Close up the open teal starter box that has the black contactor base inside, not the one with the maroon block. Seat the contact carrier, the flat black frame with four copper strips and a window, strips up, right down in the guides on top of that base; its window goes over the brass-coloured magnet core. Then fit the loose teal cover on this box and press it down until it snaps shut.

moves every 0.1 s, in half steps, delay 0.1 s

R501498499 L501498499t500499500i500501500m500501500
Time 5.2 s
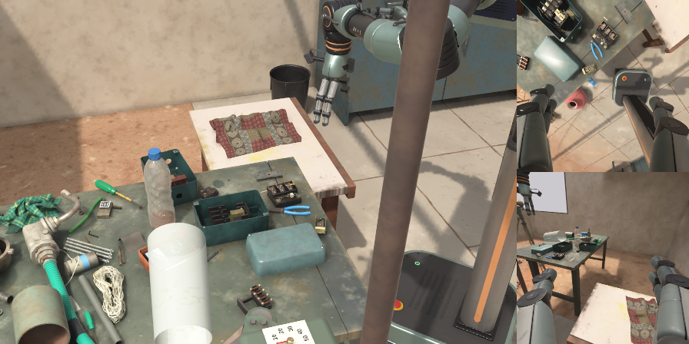C535 R603697754414507450449487585126t500425646i512574647m488574647e696658727 L546682581500600500550500587126t500575645i512426647m488426647e578612509

L491504486499510499500t500491500i500509500m500509500
L474516467497528494500t500488500i500512500m500512500
L455526446496546490500t500489500i500511500m500511500
L441532429494558489500t500491500i500511500m500511500
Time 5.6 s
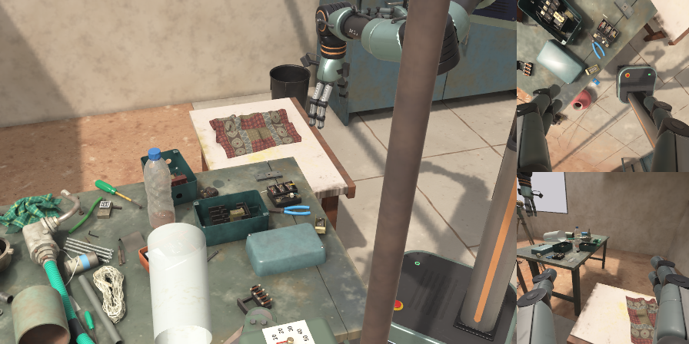C535 R603697754414507450449487585126t500425646i512574647m488574647e696658727 L542684577503600498561500579113t500566646i512436647m488436647e577610509

L435534418497566489500t500493500i500511500m500511500
L436536411500570489500t500494500i500511500m500511500
L438534406501570490500t500494500i500504500m500504500
L442532408504570493500t500494500i500504500m500504500
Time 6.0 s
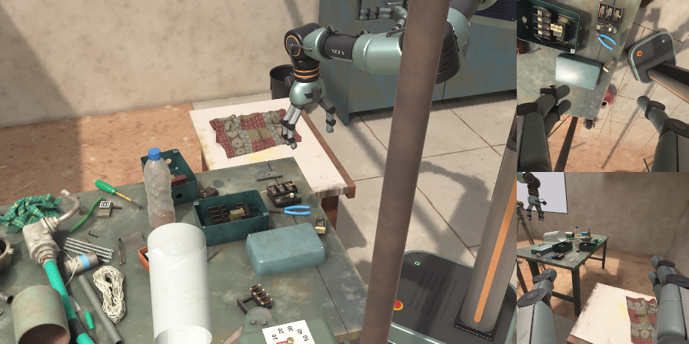C535 R602697754414507450449487585126t500425646i512574647m488574647e696658727 L528692560510599494590494544092t500557646i512448647m488448647e578614509

L443530403506572494500t500499500i500501500m500501500
L446528403507570496500t500497501i500507500m500507500
L449528400508570497500t500499500i500502500m500502500
L452526400508570500500t500497500
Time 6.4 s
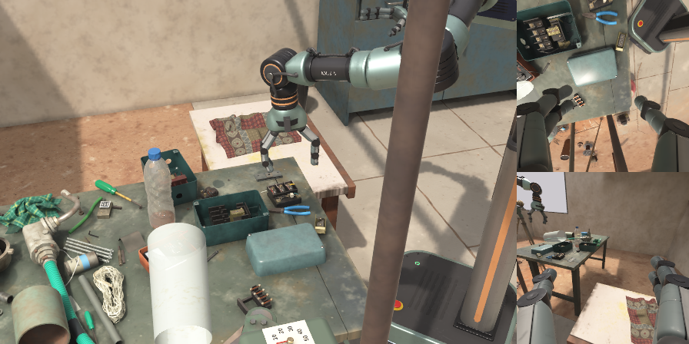C535 R603697754414507450449487585126t500425646i512574647m488574647e696658727 L516698540512599494599488495085t500553646i512452647m488452647e579618510

L456524402509570503500t500487499i500508500m500508500
L459524402509570503500t500499500i500501500m500501500
L463522400509568506500t500500499i500498500m500498500
L466520403509568508500
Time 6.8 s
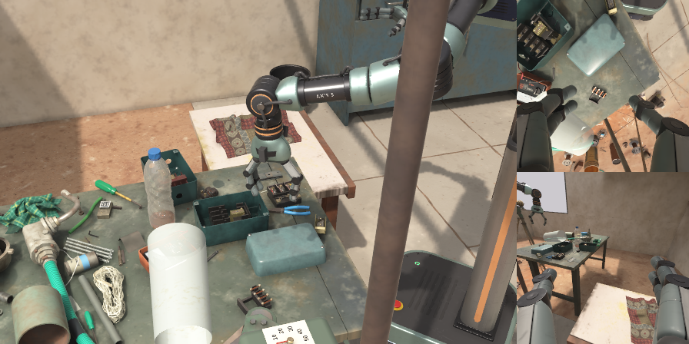C535 R603697754414507450449487585126t500425646i512574647m488574647e696658727 L507704519509600497585491448074t500547646i512456647m488456647e578624513

L469518409506564511500
L477514425504554510500
L486510445503540508500
L495502473500522506500
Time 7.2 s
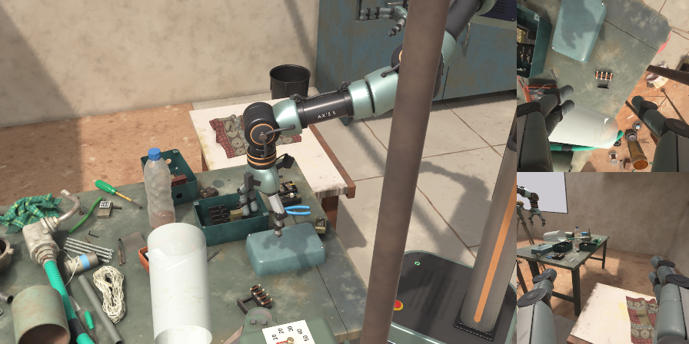C535 R602697754414507450449487585126t500425646i512574647m488574647e696658727 L501708502502600500557499418081t500550645i512451647m488451647e575628517

hold
hold
hold
hold
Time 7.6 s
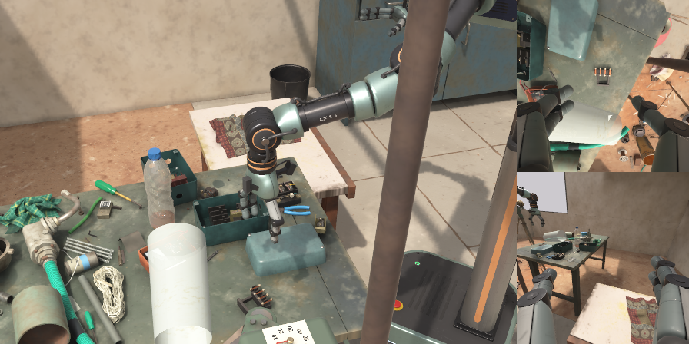C535 R603697754414507450449487585126t500425646i512574647m488574647e696658727 L500708500500600500552500415081t500550645i512451647m488451647e575628517

L501498499
L501496499
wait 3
R503500500 L503498500
R503508500e499510501 L503506500e501508499
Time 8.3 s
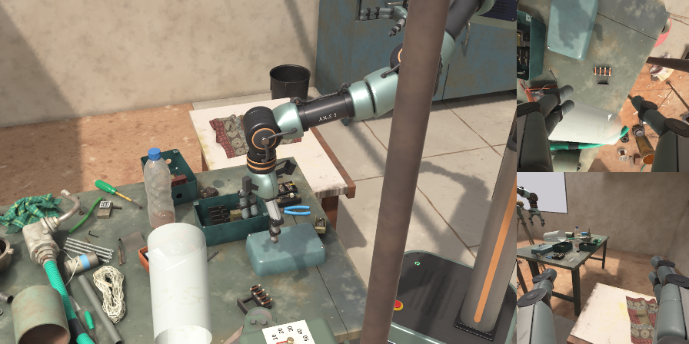C535 R602697754414507450449487585126t500425646i512574647m488574647e696658727 L500708500500600500552500415081t500550645i512451647m488451647e575628517

R503520500e500522500 L503520500e501522499
R503534500e500536500 L503534500e500536500
R503544500e494544500 L501542501e499546504
R501554501e487548499 L501552501e497552509
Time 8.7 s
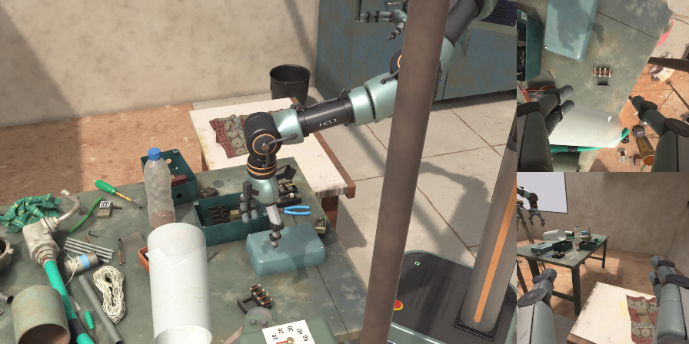C535 R603700754414507450449487585126t500425646i512574647m488574647e696662726 L500711500500600500552500415081t500550645i512451647m488451647e575632517

R501550501e490546499 L503550500e497550506
R501544499e497544500 L503544500e499546501
R503540497e500542500 L501538499e500542500
R504542499e500544500 L503540500e500544500
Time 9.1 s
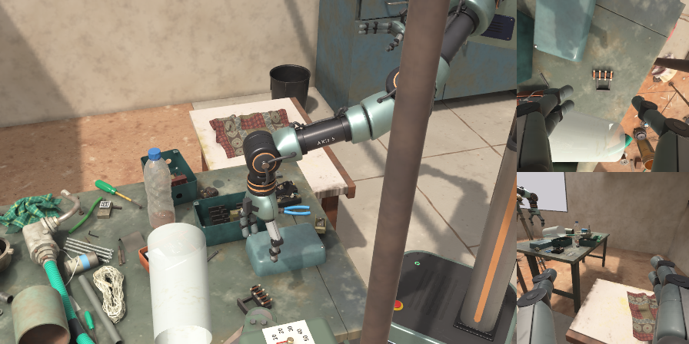C535 R602712754414507450449487585126t500425646i512574647m488574647e694671726 L500723500500600500552500415081t500550645i512451647m488451647e575642518

R503542500e499544501 L503542500e500544500
R501542501e499544501 L503542500e500544500
R501542501e499544501 L501540501e500544500
R503540500e501544501 L501538501e501542499
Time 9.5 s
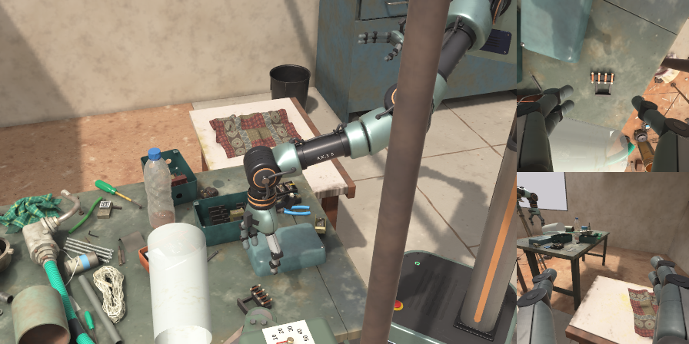C535 R603721754414507450449487585126t500425646i512574647m488574647e694680726 L500732499500600500552500415081t500550645i512451647m488451647e575651518

R503540500e501544501 L503540500e500544500
R503542500e500544500 L503542500e500544500
R503544500e497546500 L503542500e499546501
R501540499e500544500 L501540501e500544500
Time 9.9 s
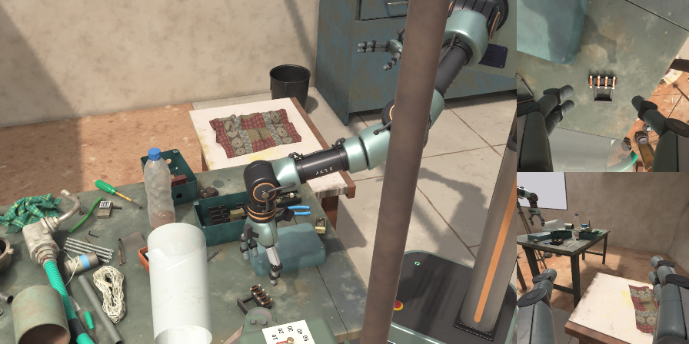C535 R603730754414507450449487585126t500425646i512574647m488574647e694689726 L500741500500600500552500415081t500550645i512451647m488451647e575660518

R500530500e507540501 L501530499e501536496
R501520501e509530503 L503518500e501524493
L503506500
hold
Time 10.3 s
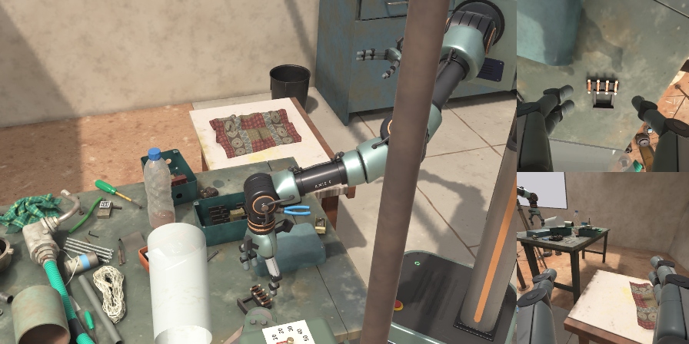C535 R602737754414507450449487585126t500425646i512574647m488574647e696698727 L500747500500600500552500415081t500550645i512451647m488451647e575668517

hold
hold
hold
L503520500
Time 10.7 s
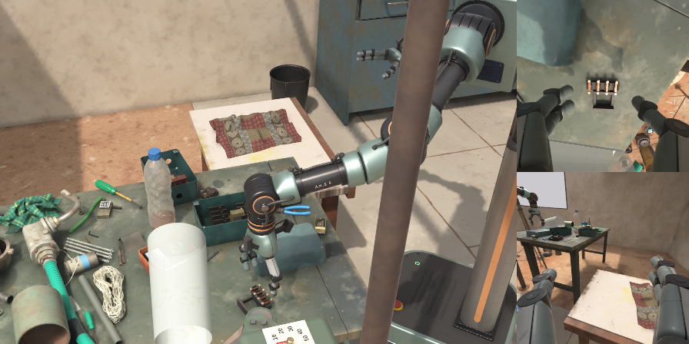C535 R603737754414507450449487585126t500425646i512574647m488574647e696698727 L500748500500600500552500415081t500550645i512451647m488451647e575668517

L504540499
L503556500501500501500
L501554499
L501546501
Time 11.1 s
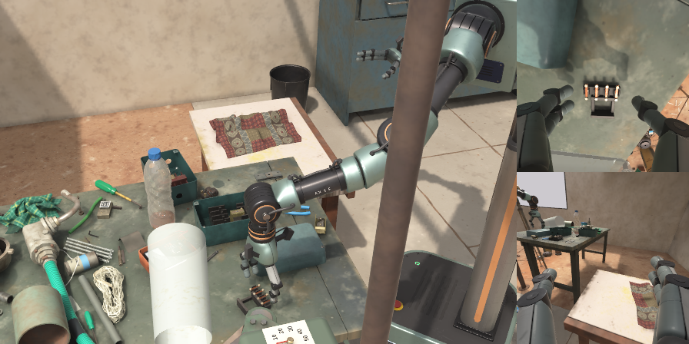C535 R603737754414507450449487585126t500425646i512574647m488574647e696698727 L500755499500600500552500415081t500550645i512451647m488451647e573672521

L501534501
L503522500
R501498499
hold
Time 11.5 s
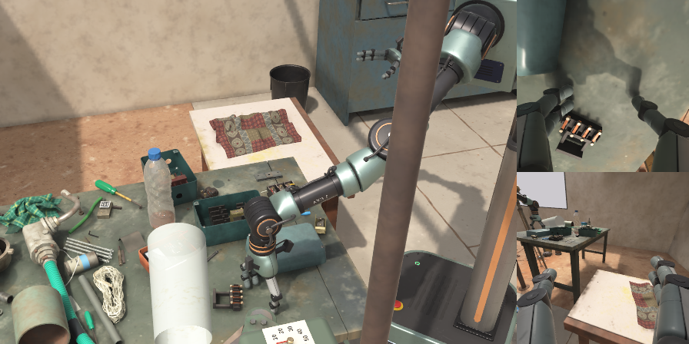C535 R603737754414507450449487585126t500425646i512574647m488574647e696698727 L500763500500600501552501415082t500550645i512451647m488451647e570676527

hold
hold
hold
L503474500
